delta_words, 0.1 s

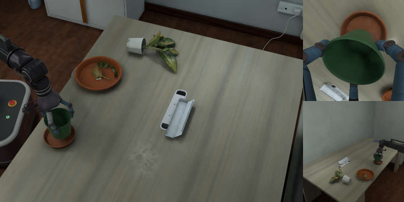R -365 1285 1004, 21 96 -17, -1 18 98, 91, tips 0 -56 146, 46 27 146, -44 26 146. Camera 1389, 0 76 65, 100 0 0

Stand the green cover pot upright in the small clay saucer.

R left 11 tipaway 0 close 15t500507500i487494499m513493499
